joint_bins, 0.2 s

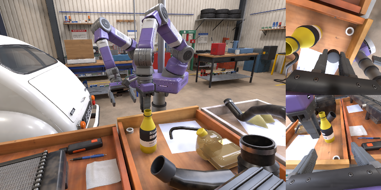R joints 7 50 9 121 133 37 -14, 504 28 162, 54 71 -44, 79 -61 0, 94. L joints -33 57 -49 89 26 49 124, 521 152 154, 0 0 -100, -65 -76 0, 32. Torso joints 330. Camera 1063 447 443, -82 -46 -34, -48 88 -2

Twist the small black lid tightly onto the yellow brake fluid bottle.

109 143 127 109 150 123 124 255 125 122 116 112 126 152 148 3 128
